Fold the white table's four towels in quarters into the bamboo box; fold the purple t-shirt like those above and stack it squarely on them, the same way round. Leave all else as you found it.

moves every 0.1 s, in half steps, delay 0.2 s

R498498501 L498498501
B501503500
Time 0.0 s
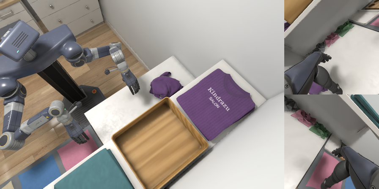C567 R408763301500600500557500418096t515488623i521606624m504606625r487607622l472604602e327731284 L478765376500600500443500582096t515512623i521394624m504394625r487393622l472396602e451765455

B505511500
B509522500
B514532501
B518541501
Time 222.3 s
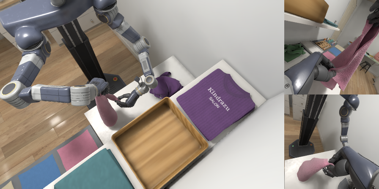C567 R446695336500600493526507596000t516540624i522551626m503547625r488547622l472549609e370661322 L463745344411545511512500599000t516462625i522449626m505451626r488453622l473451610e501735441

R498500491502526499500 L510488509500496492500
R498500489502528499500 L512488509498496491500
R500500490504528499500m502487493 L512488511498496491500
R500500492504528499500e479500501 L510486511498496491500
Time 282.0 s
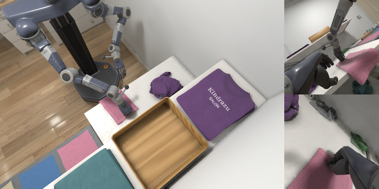C567 R474813348500600500570500429000t514548623i522551626m504546625r487547622l472549610e381748390 L457801414520568429482573566040t514481624i521426625m504425625r487425622l472423609e466757536

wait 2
R494506499
R495506497
R497506495500502500500
R500506492500504500500
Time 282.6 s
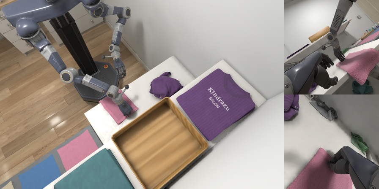C567 R474813348500600500570501429000t514548623i521552626m504546625r487547622l472549610e381747390 L457801414520568429482573565040t514481624i521426625m504425625r487425622l472423609e466757536

R503506488500504502500
R504506484500506502500
R504506484500506500500
R503506486500504500500
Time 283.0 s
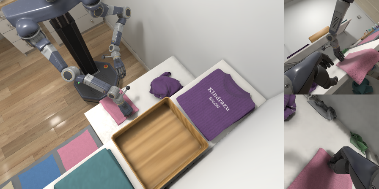C567 R475813346499600500569501427000t514548623i521552626m504546625r487547622l472549610e384745392 L457801414520568429482573565040t514481624i521426625m504425625r487425622l472423609e466757536

R500504490500504500500
R495504495
hold
hold
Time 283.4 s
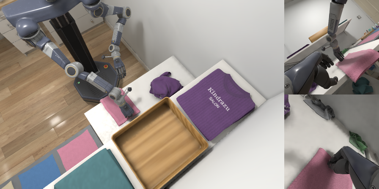C567 R477813343500600500566500425000t514548623i521552626m504546625r487547622l472549610e392740396 L457801414520568429482573565040t514481624i521426625m504425625r487425622l472423609e466757536

hold
hold
hold
hold
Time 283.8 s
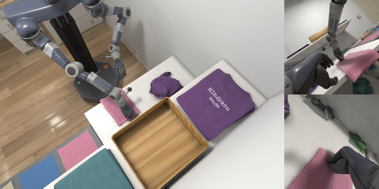C567 R477813343500600500566500425000t514548623i521552626m504546625r487547622l472549610e392739396 L457801414520568429482573565040t514481624i521426625m504425625r487425622l472423609e466757536

hold
hold
hold
hold
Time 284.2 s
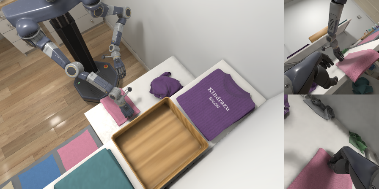C567 R477813343500600500566500425000t514548623i521552626m504546625r487547622l472549610e392739396 L457801414520568429482573565040t514481624i521426625m504425625r487425622l472423609e466757536

hold
hold
hold
R492498500498500500500t503517492 L498498500t501503500i500497500m500498500r500498500l500498500e507498496
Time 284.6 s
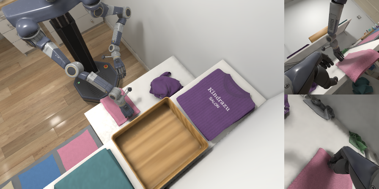C567 R477813343500600500566500425000t514548623i521552626m504546625r487547622l472549610e392739396 L457801414520568429482573565040t514481624i521426625m504425625r487425622l472423609e466757536

R489490503t502511495i499490496m500498498r500502500l500502500 L498496500t501505500i500495500m500496500r500496500l500496500e512494493
R482476508497502497500t501494500i500502499m500508499r500511500l499509500 L498492500t500508500i500492500m500492500r500493500l500493500e509494496
R474460514493502494500t501493501i500501499m500507500r500506500l500505500 L498488501t500504500i500496500m500496500r500496500l500496500e504496501
R466450521491500494500t500484502i500508499m499514501r500513500l500512500 L498486501t500509500i500491500m500491500r500490500l501494500
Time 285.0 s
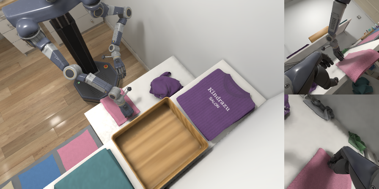C567 R476811344501600499566498425000t515548623i522554626m504547624r487550622l472552610e385744391 L457800413520568429482573566049t515485624i521421625m504421625r487421622l472418610e468756535

R462446522490498491500t500489502i499501499m500507502r500503500l501504500 L498484501t500503500i500497500m500497500r500497500l500497500
R456446518490496491500t500486501i499509500m500512501r500509500l500511500 L499482504t500510500i500490500m500490500r500490500l501494499e506490501
R453448515490496491500t500496500i500503500m500503500r500502500l500503500 L501482504t500503500i500498500m500497500r500498500l500497499e513486499
R453456513490496491500t500489500i500510500m500511500r500510500l500510500 L501482502t500510500i500491500m500490500r500490500l500492497e511488498
